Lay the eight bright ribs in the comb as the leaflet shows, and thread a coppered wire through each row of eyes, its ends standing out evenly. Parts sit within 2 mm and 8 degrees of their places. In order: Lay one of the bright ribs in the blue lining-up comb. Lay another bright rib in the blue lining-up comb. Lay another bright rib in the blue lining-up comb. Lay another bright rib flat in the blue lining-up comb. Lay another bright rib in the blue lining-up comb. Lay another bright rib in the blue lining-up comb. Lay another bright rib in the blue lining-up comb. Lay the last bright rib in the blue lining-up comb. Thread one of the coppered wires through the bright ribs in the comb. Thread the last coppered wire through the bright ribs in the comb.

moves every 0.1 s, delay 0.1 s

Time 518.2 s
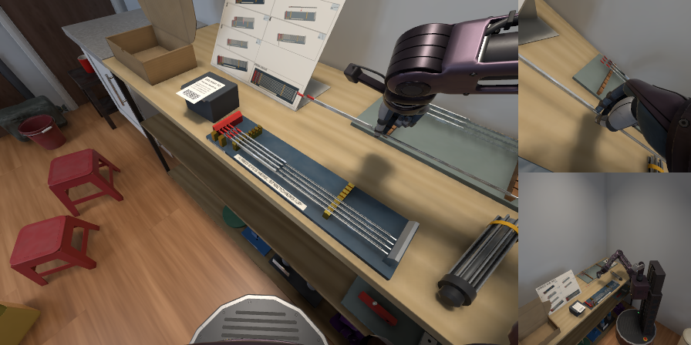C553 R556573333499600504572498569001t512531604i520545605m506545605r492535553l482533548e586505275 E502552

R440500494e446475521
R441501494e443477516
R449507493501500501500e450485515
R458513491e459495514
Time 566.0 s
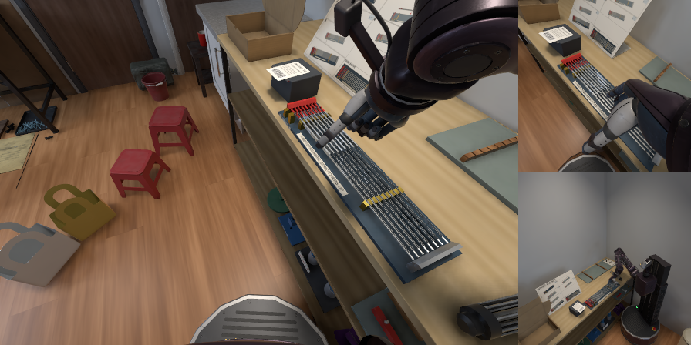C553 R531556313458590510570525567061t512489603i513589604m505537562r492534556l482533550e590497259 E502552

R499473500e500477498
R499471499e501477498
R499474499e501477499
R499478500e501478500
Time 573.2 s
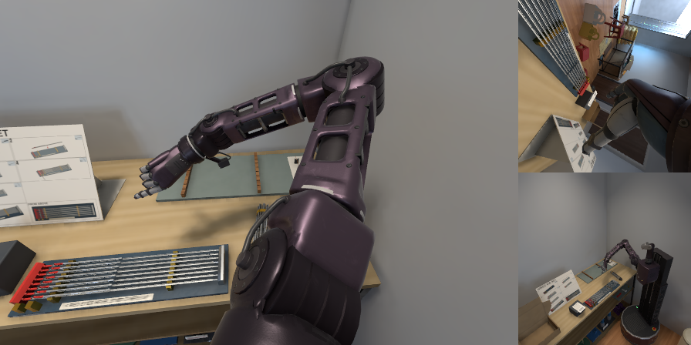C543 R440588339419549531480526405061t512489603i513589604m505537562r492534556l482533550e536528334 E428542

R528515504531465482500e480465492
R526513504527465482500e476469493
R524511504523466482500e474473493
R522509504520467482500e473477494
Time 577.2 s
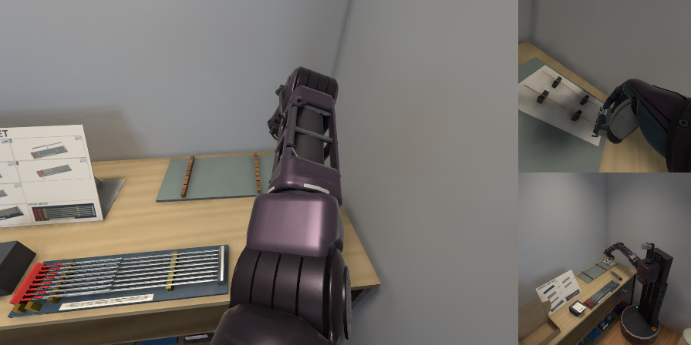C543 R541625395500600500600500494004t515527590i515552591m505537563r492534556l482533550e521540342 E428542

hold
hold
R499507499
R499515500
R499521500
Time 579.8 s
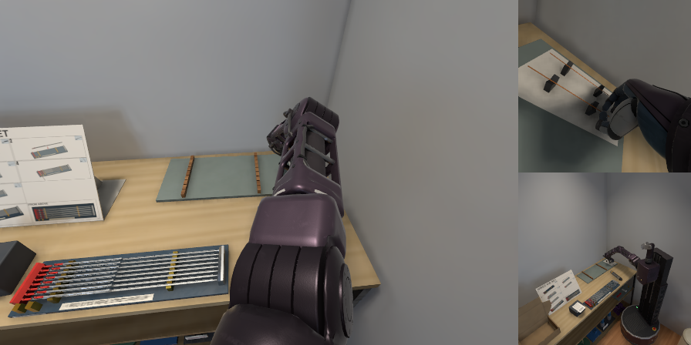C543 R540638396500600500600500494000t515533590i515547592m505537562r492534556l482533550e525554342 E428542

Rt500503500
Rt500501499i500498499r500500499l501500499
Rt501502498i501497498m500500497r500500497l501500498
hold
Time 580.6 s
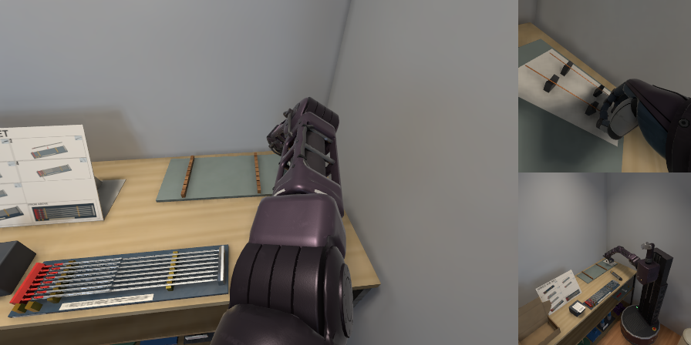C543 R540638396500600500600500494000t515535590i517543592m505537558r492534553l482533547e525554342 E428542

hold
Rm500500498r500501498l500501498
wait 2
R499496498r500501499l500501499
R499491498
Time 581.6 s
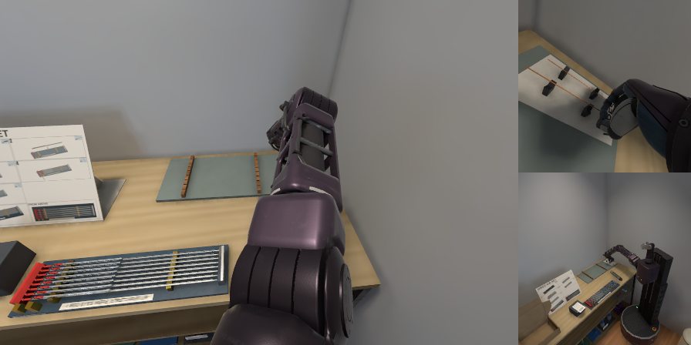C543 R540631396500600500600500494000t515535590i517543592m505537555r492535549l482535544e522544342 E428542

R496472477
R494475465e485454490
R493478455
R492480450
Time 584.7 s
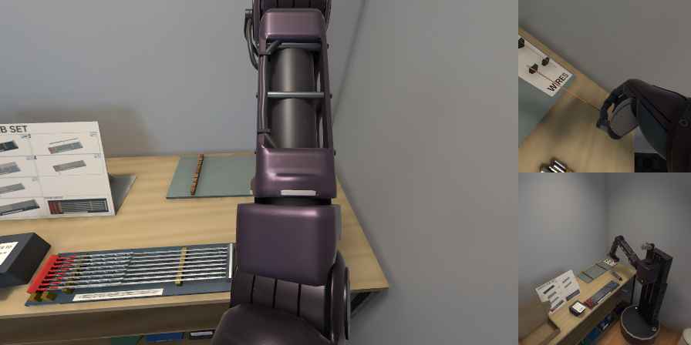C543 R533612359499600500600501494000t515535590i517543592m505537555r492535549l482535544e505508329 E428542

B523517558
B526519566
B529521572
B532523577
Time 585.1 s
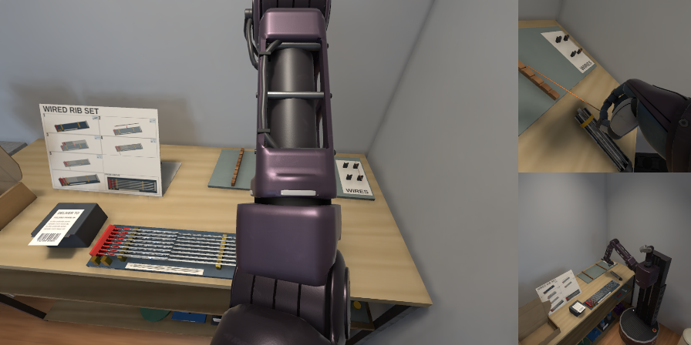C543 R534612359500600499600500494000t515535590i517543592m505537555r492535549l482535544e503508329 E428542

B533524581
B533525584
B533526584
B534526584
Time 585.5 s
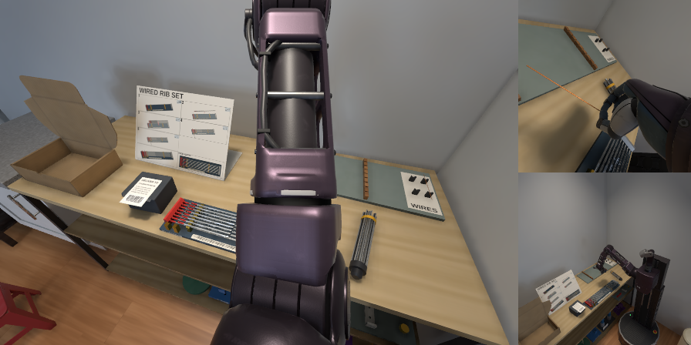C543 R534612359500600499600500494000t515535590i517543592m505537555r492535549l482535544e503508328 E428542

B534525582
B532523579
B530522574
B528521570
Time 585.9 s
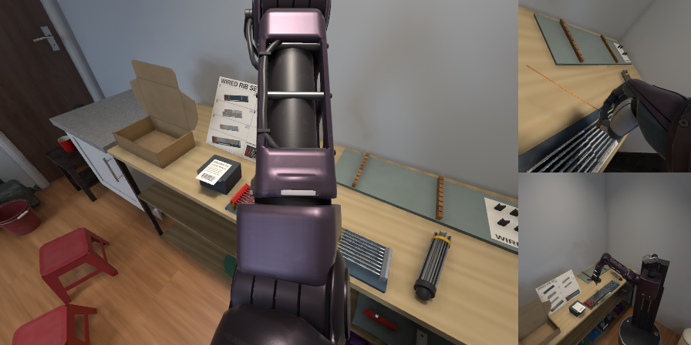C543 R534612359500600499600500494000t515535590i517543592m505537555r492535549l482535544e504508329 E428542

B525518563
B522515554
B518513544
B515510535
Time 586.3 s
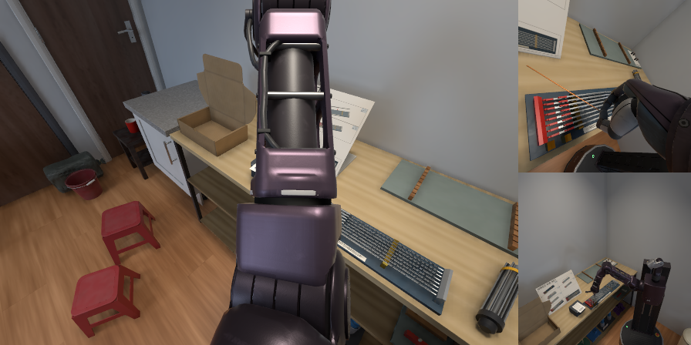C543 R534612359500600499600500494000t515535590i517543592m505537555r492535549l482535544e506508329 E428542

B510507526
B506504515
hold
hold
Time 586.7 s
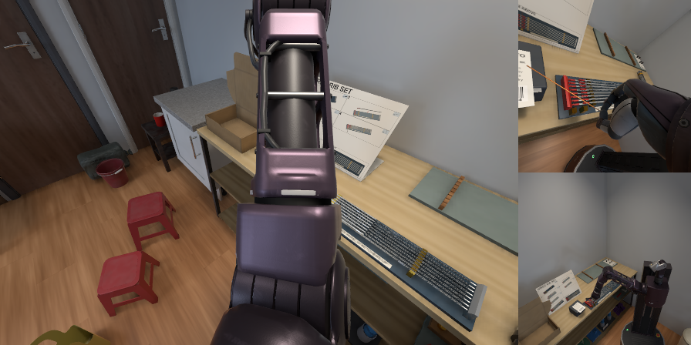C543 R534612359500600499600500494000t515535590i517543592m505537555r492535549l482535544e509508330 E428542

hold
hold
hold
R494499495500507500500
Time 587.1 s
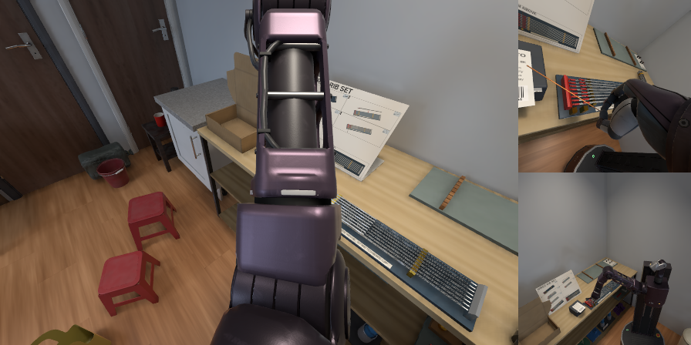C543 R534612359500600500600500494000t515535590i517543592m505537555r492535549l482535544e508508329 E428542

R490500492500514500500
R488500490500518500500
R488500489500518500500
R487499489500519500500
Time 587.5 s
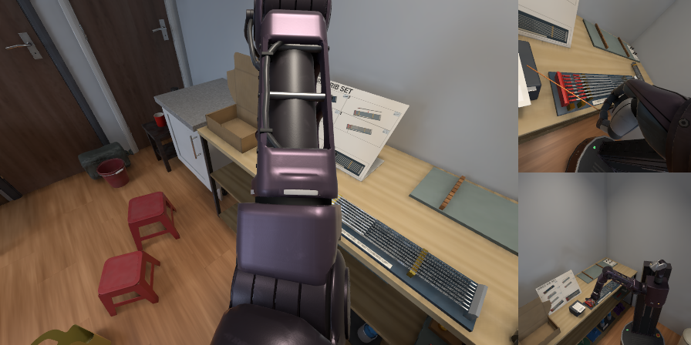C543 R530612357500600500597500476000t515535590i517543592m505537555r492535549l482535544e509509330 E428542

R487499489500519500500
R488500489500518500500
R488501489500518500500
R488501490500519500500
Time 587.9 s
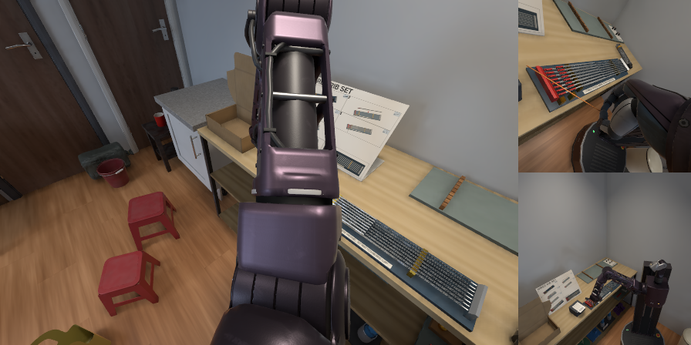C543 R525612352500600500588500452000t515535590i517543592m505537555r492535549l482535544e509510331 E428542

R487502490500519500500
R487504489500518500500
R488508489500518500500
R489514490500518500500
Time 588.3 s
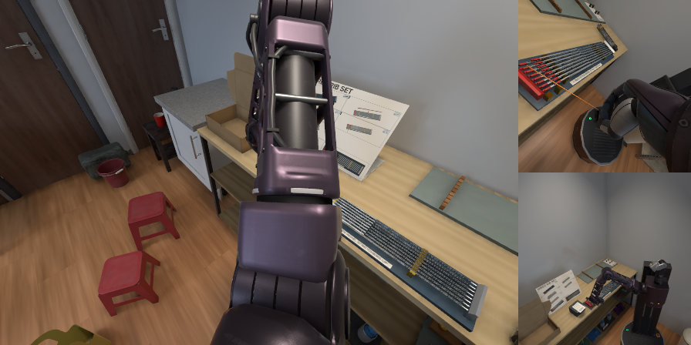C543 R521613348500600500572500431000t515535590i517543592m505537555r492535549l482535544e510512332 E428542

R489521491500516500500
R492528493500511500500
R495531496500506500500
R498530498
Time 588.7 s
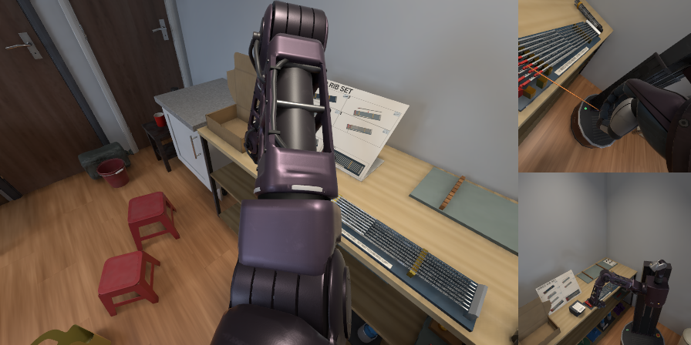C543 R517623346501600500558500418000t515535590i517543592m505537555r492535549l482535544e511521337 E428542

R499526498500501500500
R500519498
R500513499
R500507499
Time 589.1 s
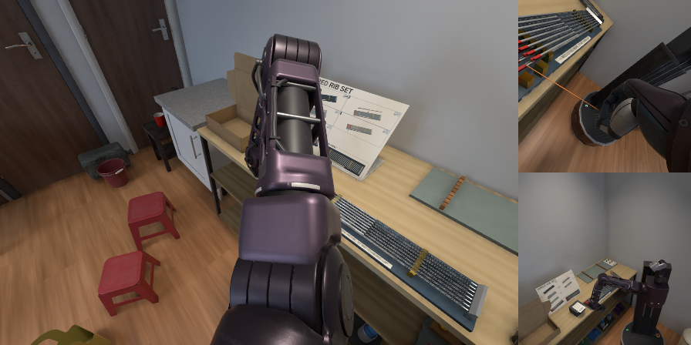C543 R517632345501600500556499417000t515535590i517543592m505537555r492535549l482535544e511528340 E428542

hold
hold
hold
hold
R500502500
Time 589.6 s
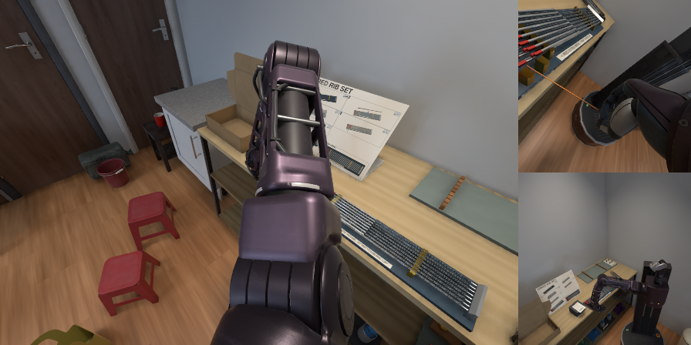C543 R517634345501600500556500417000t515535590i517543592m505537555r492535549l482535544e512529340 E428542

R500506499500500501500
R500508499
R499508499500500501500
R499507499499500501500
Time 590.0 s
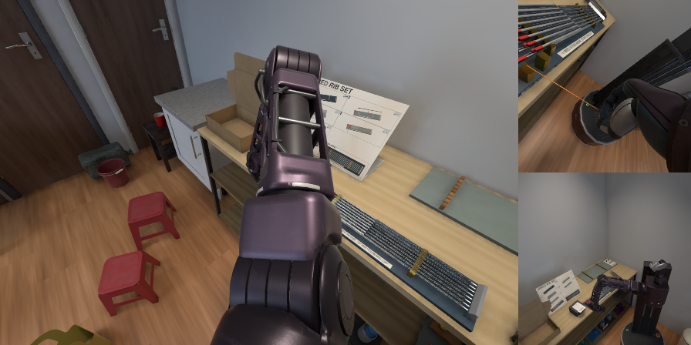C543 R517637345500600500557500417000t515535590i517543592m505537555r492535549l482535544e512532341 E428542

R500506499
R500504499500500501500
hold
hold
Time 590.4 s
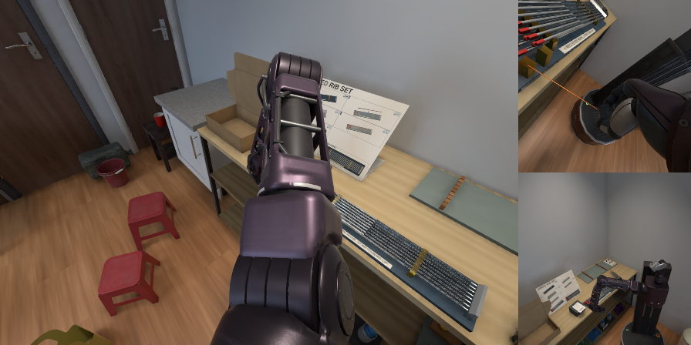C543 R517638345498600499556500417000t515535590i517543592m505537555r492535549l482535544e513533341 E428542

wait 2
R502499501499500500500
R505499503
R506500505
R507500506
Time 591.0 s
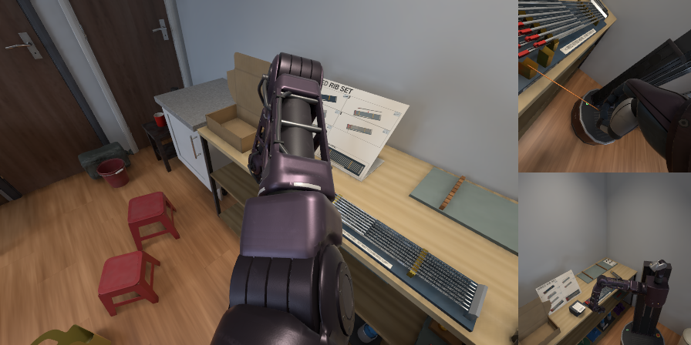C543 R518638346498600498557500417000t515535590i517543592m505537555r492535549l482535544e514534342 E428542

R507500506
R507499506
R508500506
R509500508
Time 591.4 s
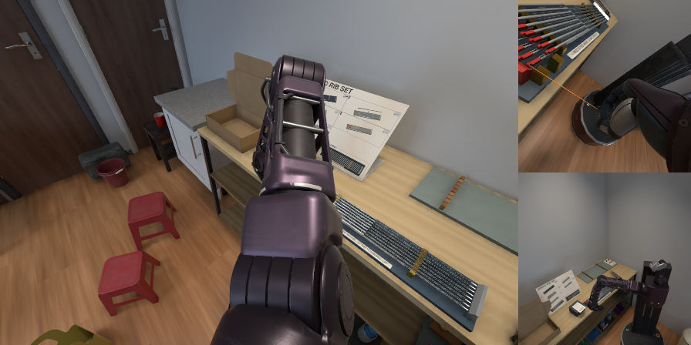C543 R521638349498600498556500417000t515535590i517543592m505537555r492535549l482535544e515535342 E428542

R510500508
R511499509
R511499508
R510499509
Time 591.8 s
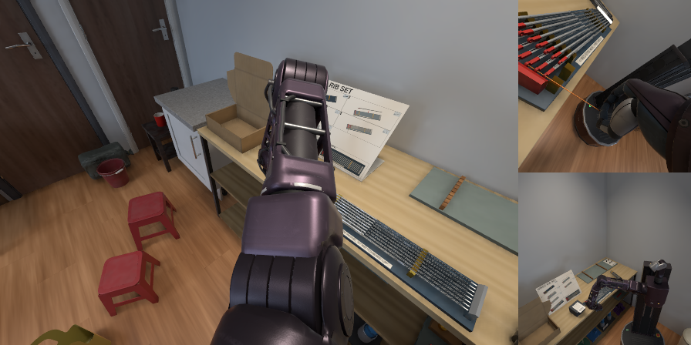C543 R525638353498600498556500417000t515535590i517543592m505537555r492535549l482535544e517536342 E428542

R509500508
R508500507
R505499504
hold
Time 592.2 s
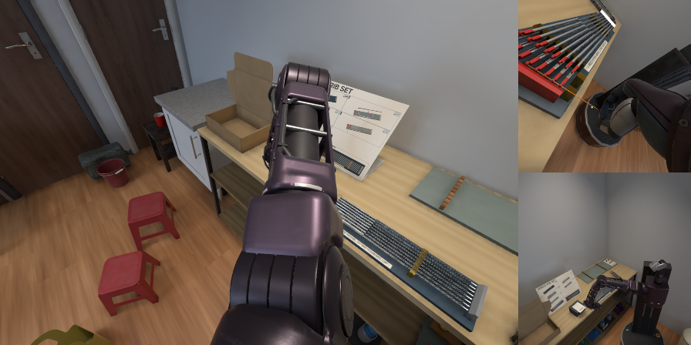C543 R529638356498600498556500417000t515535590i517543592m505537555r492535549l482535544e518537342 E428542

hold
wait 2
Rt500501499i500499499m500500503r500500502l500500501
Rt500499500i500501500m500500505r500500503l500500503
Rt500492500i499509500m500500505l500498504
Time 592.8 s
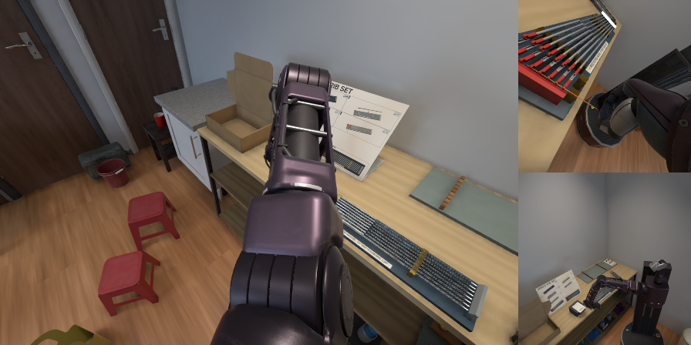C543 R529638356498600498556500417000t515535590i516543591m505537558r492535551l482535545e518537342 E428542

Rt500491500i499510500m500500504r500500503
Rt500493500i499508500l500500502
Ri499502500l500500501
Rm500500501r500500501l500500501
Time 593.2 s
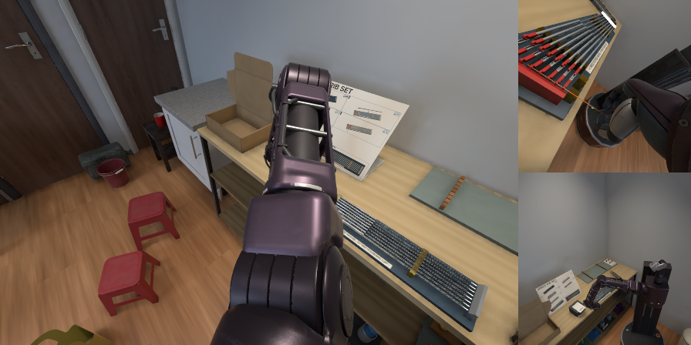C543 R529638356498600498556500417005t515526590i515552592m505537562r492535554l482533549e518537342 E428542

hold
R496500496t500501500r500499501
R490500491l501500501
R488501485r500499501
R491502482e493496500
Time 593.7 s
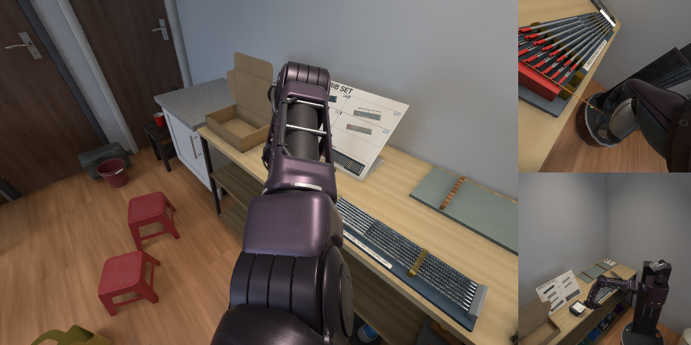C543 R526639353498600498557500418004t515527590i515552592m505536562r492534555l482533550e517536342 E428542

R497503485
R502502493
R505501500
R507500504
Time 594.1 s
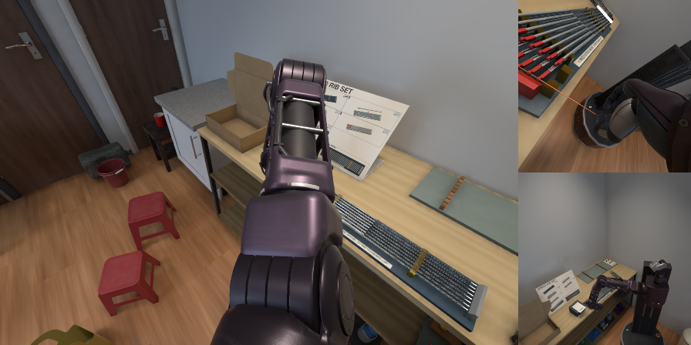C543 R526640350498600498557500418004t515527590i515552592m505536562r492534555l482533550e516536342 E428542

R508500506
R508499507
R509499508
R510499508
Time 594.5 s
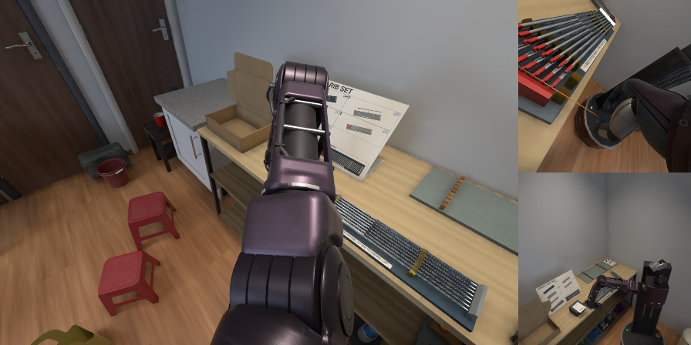C543 R530640353498600498556500417004t515527590i515552592m505536562r492534555l482533550e517537342 E428542

R510499508
R510499508
R509500508
R509500508
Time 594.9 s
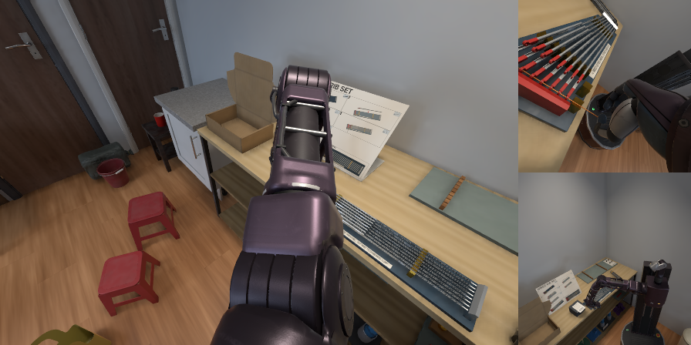C543 R534640356498600498556500417004t515527590i515552592m505536562r492534555l482533550e519539342 E428542

R509499508
R508499506
R505499504
R502500502
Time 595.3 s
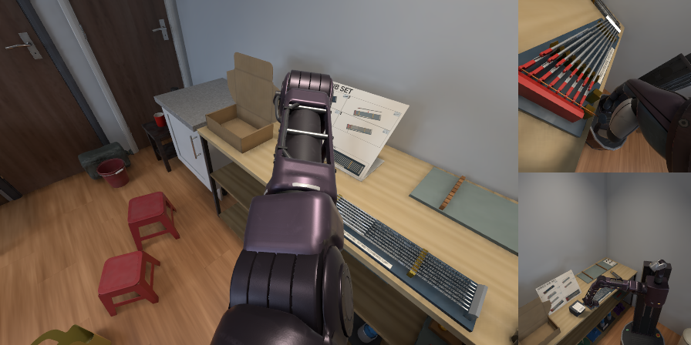C543 R537640359498600498556500417004t515527590i515552592m505536562r492534555l482533550e520540342 E428542

hold
hold
hold
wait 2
R495498495
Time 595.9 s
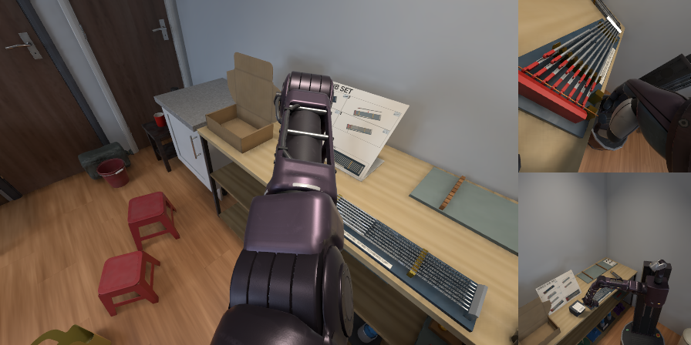C543 R537640360498600498556500417004t515527590i515552592m505536562r492534555l482533550e520540342 E428542

R491495491
R492485492
R496473495
R499461497503500499500
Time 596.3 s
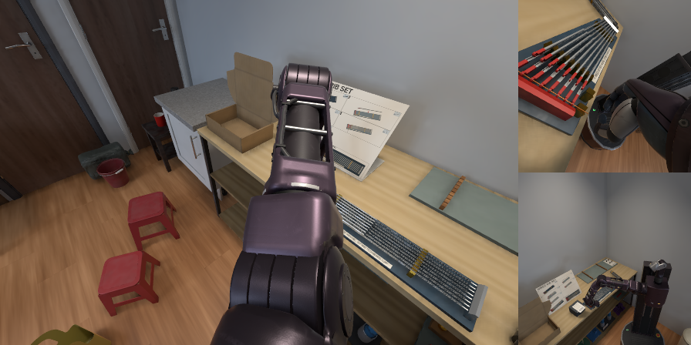C543 R535634357498600499557500418004t515527590i515552592m505536562r492534555l482533550e518534341 E428542

R500455496507500498500
R501454495512500496500
R502457494514500495500
R502462494514500495500
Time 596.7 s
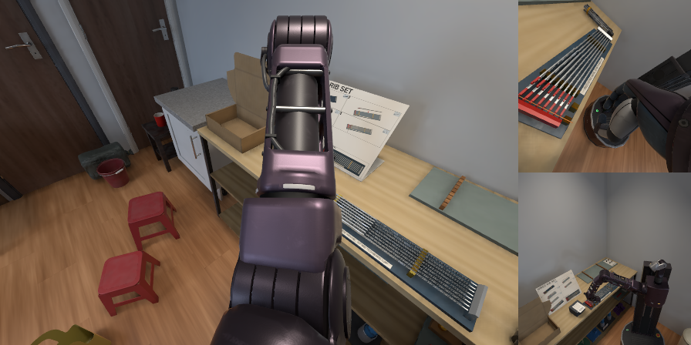C543 R536617356503599513557509418004t515527590i515552592m505536562r492534555l482533550e512515334 E428542

R501468495512500496500
R501476496509501497500
R500484497506500497500
R500492498503500498500
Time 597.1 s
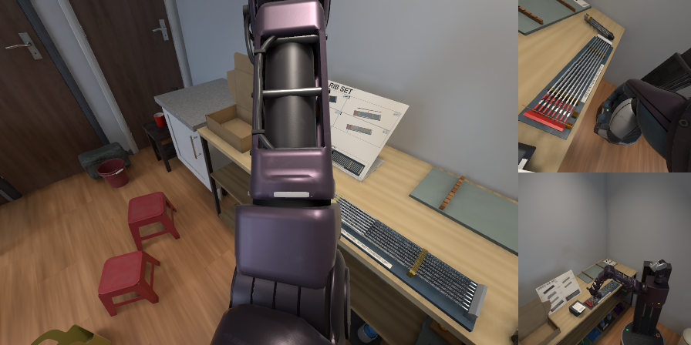C543 R536606355508596527557518420004t515527590i515552592m505536562r492534555l482533550e507505327 E428542

hold
hold
hold
B499499498
B496498491
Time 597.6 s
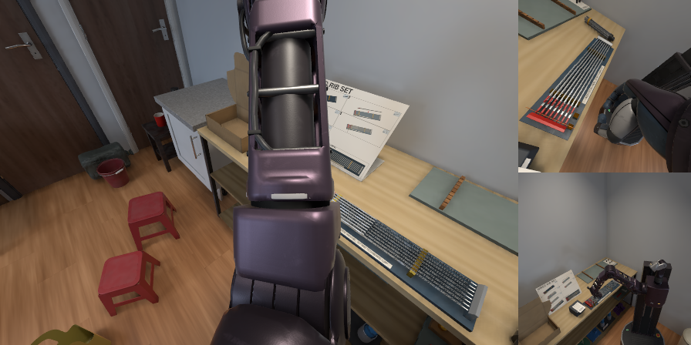C543 R536606355508596528557518420004t515527590i515552592m505536562r492534555l482533550e507504326 E428542

B492495481
B487492469
R502500499 B482489459
B477487450
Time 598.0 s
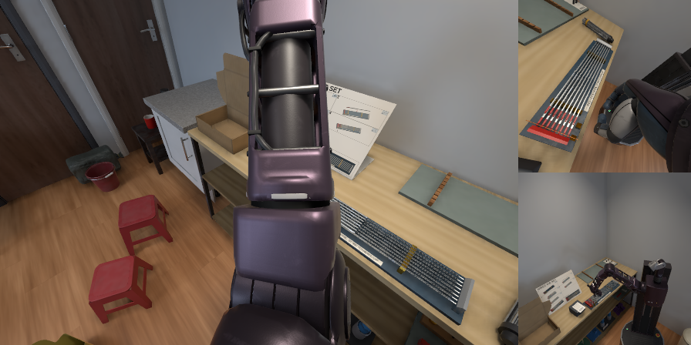C543 R537606355509596528557518420004t515527590i515552592m505536562r492534555l482533550e510504327 E428542

B474485442
B471484435
B468483428
B465481422
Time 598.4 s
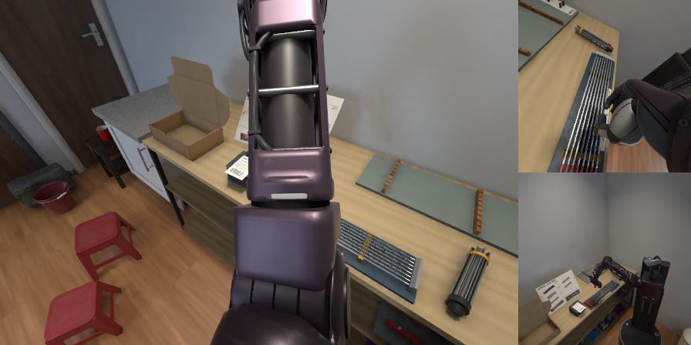C543 R537606355508596527557518420004t515527590i515552592m505536562r492534555l482533550e512504327 E428542

B463480419
B462480416
B462480416
B462480415
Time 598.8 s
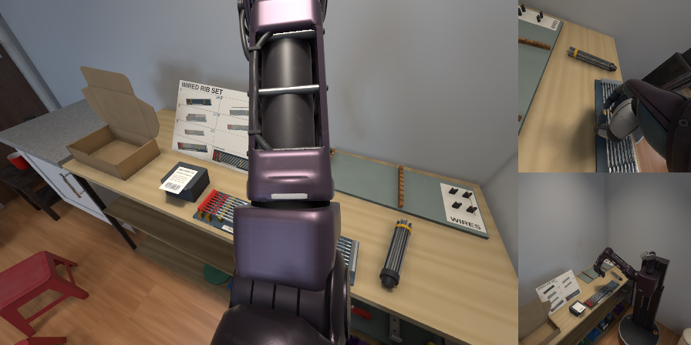C543 R536606355508596527557518420004t515527590i515552592m505536562r492534555l482533550e512504326 E428542

B463480418
B464481421
B467482426
B469483432
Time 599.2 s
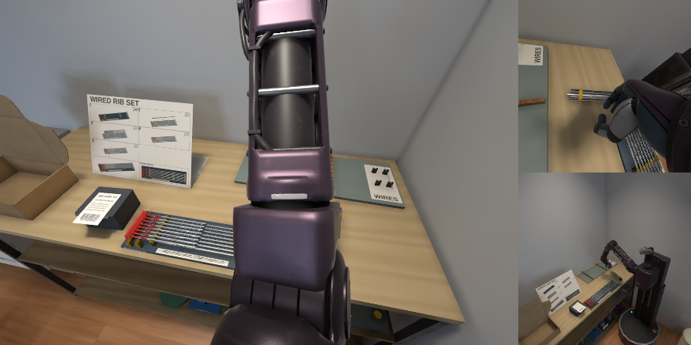C543 R536606355508596527557518420004t515527590i515552592m505536562r492534555l482533550e511504326 E428542

B472485438
B476487446
B481489455
B485491466
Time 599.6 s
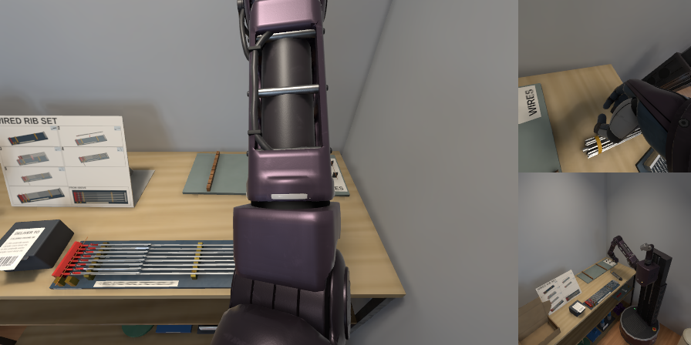C543 R536606355508596527557518420004t515527590i515552592m505536562r492534555l482533550e508504326 E428542

B489493475
B494496486
hold
hold
